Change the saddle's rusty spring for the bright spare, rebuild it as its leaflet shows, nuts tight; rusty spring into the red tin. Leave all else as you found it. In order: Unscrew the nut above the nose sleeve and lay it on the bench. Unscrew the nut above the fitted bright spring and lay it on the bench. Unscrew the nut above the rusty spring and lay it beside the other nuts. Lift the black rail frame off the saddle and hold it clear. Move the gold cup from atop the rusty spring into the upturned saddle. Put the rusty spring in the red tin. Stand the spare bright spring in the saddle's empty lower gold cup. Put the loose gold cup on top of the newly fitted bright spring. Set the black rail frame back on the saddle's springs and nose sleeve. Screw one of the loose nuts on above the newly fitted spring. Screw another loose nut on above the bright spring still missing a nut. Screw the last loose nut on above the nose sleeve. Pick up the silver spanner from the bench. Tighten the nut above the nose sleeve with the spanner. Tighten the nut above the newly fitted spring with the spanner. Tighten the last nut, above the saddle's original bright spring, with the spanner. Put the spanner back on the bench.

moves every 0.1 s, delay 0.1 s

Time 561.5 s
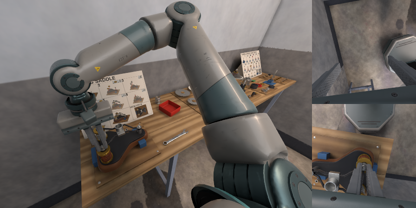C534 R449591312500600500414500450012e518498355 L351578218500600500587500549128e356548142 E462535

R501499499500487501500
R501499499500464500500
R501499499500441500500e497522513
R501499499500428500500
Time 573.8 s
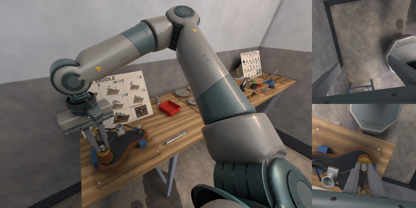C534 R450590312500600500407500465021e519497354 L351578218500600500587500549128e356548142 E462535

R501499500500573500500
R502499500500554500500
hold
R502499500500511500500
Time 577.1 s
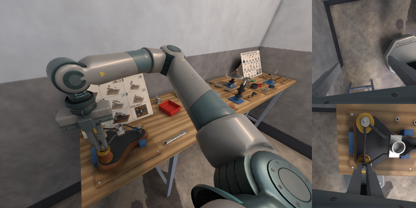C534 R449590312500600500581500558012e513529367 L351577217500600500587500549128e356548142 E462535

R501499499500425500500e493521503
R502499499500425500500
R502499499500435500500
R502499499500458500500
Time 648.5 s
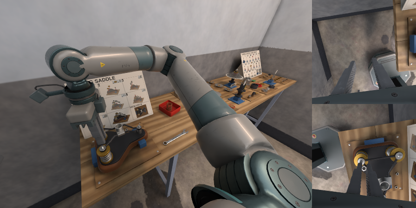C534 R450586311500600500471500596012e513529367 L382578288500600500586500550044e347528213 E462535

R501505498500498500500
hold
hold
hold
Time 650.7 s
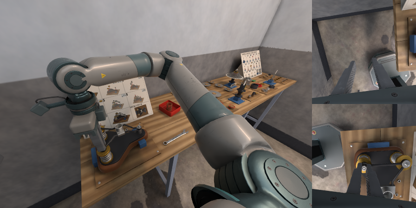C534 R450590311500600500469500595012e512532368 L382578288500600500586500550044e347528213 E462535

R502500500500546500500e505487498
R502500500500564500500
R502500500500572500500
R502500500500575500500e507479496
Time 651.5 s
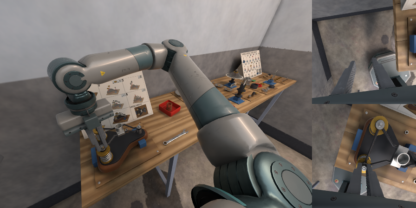C534 R449590311499600500588500548012e515520365 L382578288500600500586500550044e347528213 E462535

R502500500500578500500e505475491
R502500500500577500500
R502500500500577500500e504474489
R502500500500578500500 L501499500
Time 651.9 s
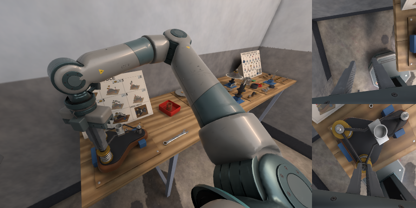C534 R450590311500600500593500462012e517511362 L382578288500600500586500550044e347528213 E462535

R502500500500578500500
R502500500500578500500e503474486
R502500500500577500500
R502500500500577500500
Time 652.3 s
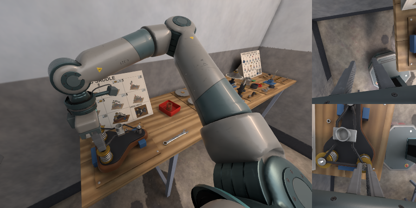C534 R450590311500600500528500404012e518502357 L382578289500600500586500550044e347528213 E462535

R502500500500578500500e501471482
R502500500500578500500
R502500500500578500500
R502500501500577499500e498470475
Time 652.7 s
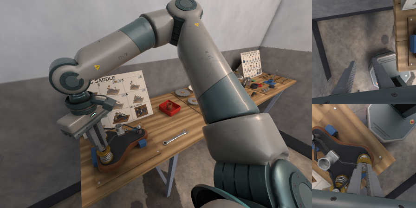C534 R450590311500600500443500418012e519493351 L382578289500600500586500550044e347528213 E462535

R502500501500577499500
R502500501500577499500
R502500501501576499500
R502500501501558499500
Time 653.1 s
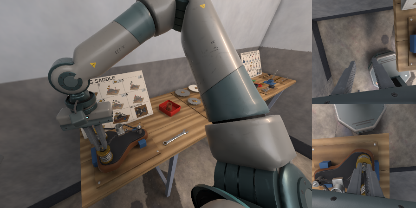C534 R449590311500600499400500492012e518482342 L382578289500600500586500550044e347528213 E462535

R502500501501534499500
hold
hold
hold
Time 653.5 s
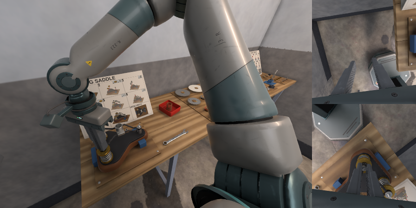C534 R449590311500600499406500533012e518479338 L382578289500600500586500550044e347528213 E462535

hold
R502499500500500500500
hold
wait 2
R502499500500500500500
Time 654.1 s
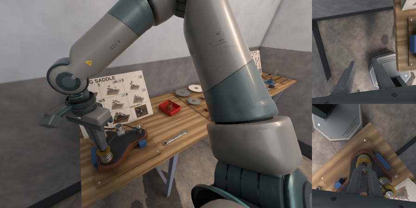C534 R450590311500600499406500534012e518478338 L382578289500600500586500550044e347528213 E462535

hold
hold
hold
R502499500500499500510
R502499500500499500509
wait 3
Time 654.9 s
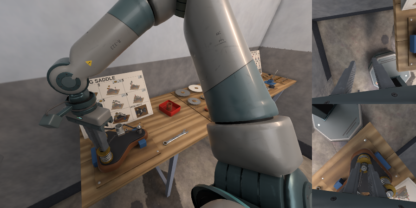C534 R450590311500600499406500534021e518478337 L382578289500600500586500550044e347528213 E462535

hold
R500500499500497500500
R501500500501477500500
R501500500501453500500
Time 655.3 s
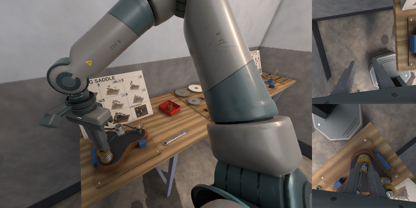C534 R450590311500600499404500528021e518479338 L382578289500600500586500550044e347528213 E462535

R502499501500434500500
R502500501500426500500
R502500501500425500500e500533529
R501500500500425500500
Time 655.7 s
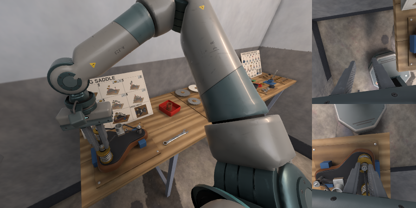C535 R450590311501600500418500442021e519489348 L382578288500600500586500550044e347528213 E462535

R501499499500425500500
R501499499500424500500e498531521
R501499500500424500500
R501500500500424500500
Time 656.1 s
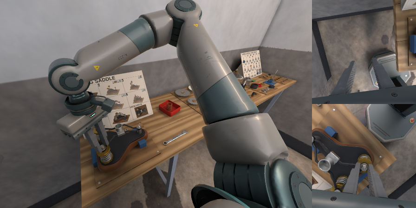C534 R450590311501600501491501400021e518499355 L382578288500600500586500550044e347528213 E462535

R501500500500424500500e497529517
R501500500500424500500
R501499499500424500500
R501499499500425500500e496527512
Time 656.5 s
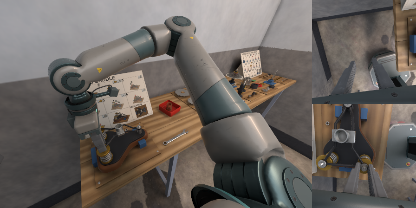C534 R450590311500600501571501430021e517509360 L382578288500600500586500550044e347528213 E462535

R501499499500425500500
R501499500500425500500e496525510
R501500499500424500500
R501500499500424499500e494524508
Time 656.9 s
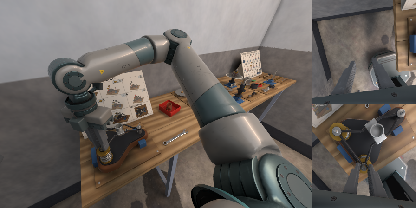C534 R450590311499600500600501498021e516517364 L382578288500600500586500550044e347528213 E462535

R501500499500424500500
R501499500500424500500e495523506
R501499500500424500500
R502500500500424500500e494522505
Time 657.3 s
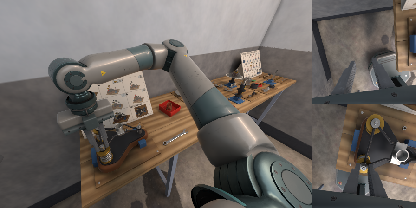C534 R450590311500600500566501575021e515524366 L382578288500600500586500550044e347528213 E462535

R501500499500424500500
R501500499501427500500
R501500499501446500500
hold
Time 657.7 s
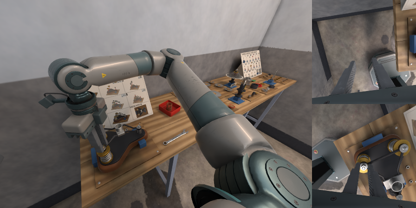C534 R450590311500600500490500599021e512532368 L382578288500600500586500550044e347528213 E462535

R501499500500489500500
hold
hold
hold
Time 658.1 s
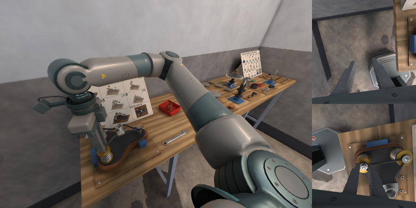C534 R450590311500600500480500598021e512533368 L382578288500600500586500550044e347528213 E462535

R501499499500500500479
hold
hold
hold
R501499500500512500500e502495499
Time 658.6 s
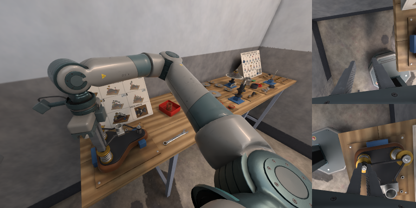C534 R450590311500600499480501598012e512533368 L382578288500600500586500550044e347528213 E462535

R501499500500534500500
R501499500500557500500
R501499500500570500500e505481496
R501499500500575500500
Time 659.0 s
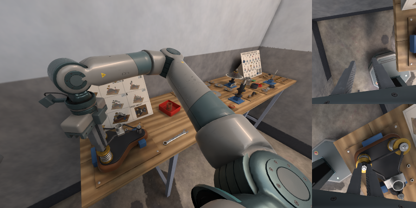C534 R450590311500600499540501592012e513528367 L382578289500600500586500550044e347528213 E462535

R501499500500576500500e505477494
R501499500500576500500
R501499500501577500500e504476493
R501499501500577500500
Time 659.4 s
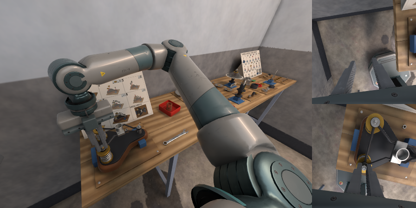C534 R450590311500600500592500539012e515521365 L382578289500600500586500550044e347528213 E462535

R501499501500577500500e504475491
R501499501500576500500
R502499501501576500500
R502499501501577500500e503475489
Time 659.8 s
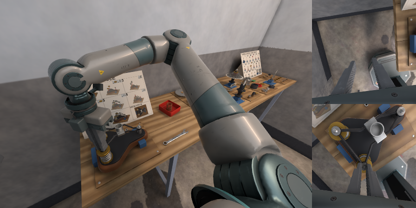C534 R449591311500600500583500445012e516513362 L382578289500600500586500550044e347528213 E462535

R502499501501577500500
R502499501500577500500e504472486
R502499500500577500500
R503499500500577500500
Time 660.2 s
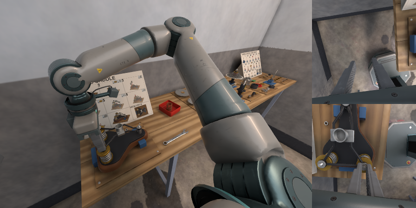C534 R449590311500600500511500401012e518504358 L382578288500600500586500550044e347528213 E462535

R503499500500576499500e501472482
R503499500500576499500
R503499500500576499500
R503499499500577499500e499470477
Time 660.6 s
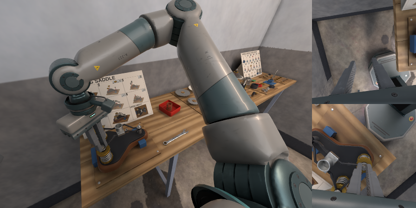C534 R449590311500600500431500428012e519494352 L382578288500600500586500550044e347528213 E462535

R503499499500577499500
R502499499500577499500
R502499499500576499500
R502499499500565499500
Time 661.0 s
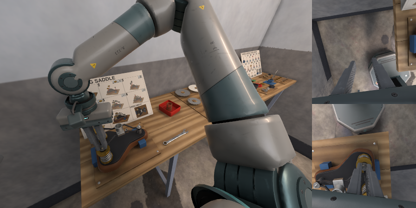C534 R449590311500600500400500496012e518484343 L382578288500600500586500550044e347528213 E462535

R502499499500543500500
hold
hold
hold
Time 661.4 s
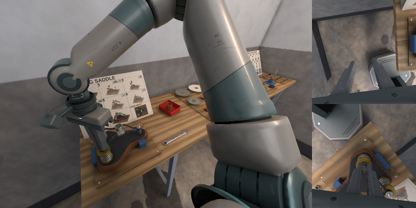C534 R450590311500600500406500533012e518480339 L382578288500600500586500550044e347528213 E462535

hold
R501499499500500500510
R501499499500500500509
hold
hold
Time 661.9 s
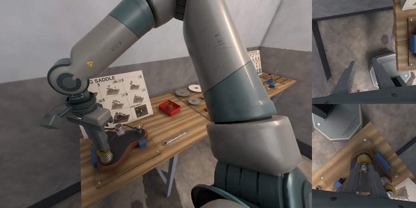C534 R450590311500600499406500533021e518480339 L382578288500600500586500550044e347528213 E462535

R501499500500497500500
R502499500500478500500e499509509
R502499500500454500500
R502500499500435500500
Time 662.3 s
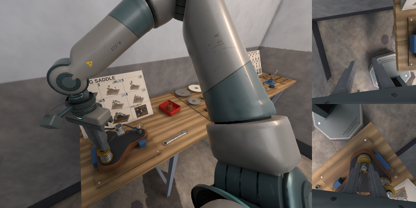C534 R450590311500600500401500513021e518482341 L382578289500600500586500550044e347528213 E462535

R501500500500427500500
R501500500500425500500e499533527
R501499500500425500500
R501499500500424501500
